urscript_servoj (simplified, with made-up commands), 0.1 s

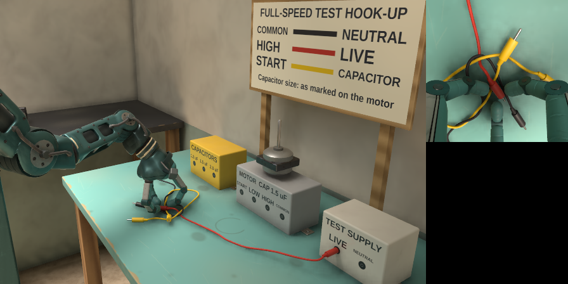R joints -119 27 66 -40 -71 -119, -87 469 847, 9 5 -99, -46 -89 -9, 27, tips 0 -22 137, 18 11 136, -19 11 137. Torso joints 744. Base. Camera 761 88 1341, -80 51 -32, 54 84 0
servoj([-2.0789, 0.4795, 1.1443, -0.7008, -1.2473, -2.0744])
rq_move(209)
set_thumb([0.000, -0.022, 0.137])
set_index([0.018, 0.011, 0.136])
set_middle([-0.019, 0.011, 0.137])
set_torso([0.744])
set_base([0.000, 0.000, 0.0000])

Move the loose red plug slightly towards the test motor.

servoj([-2.0839, 0.5721, 0.9820, -0.7026, -1.2764, -2.0936])
set_thumb([0.000, -0.021, 0.136])
set_middle([-0.019, 0.011, 0.136])
set_base([0.000, 0.000, 0.0002])
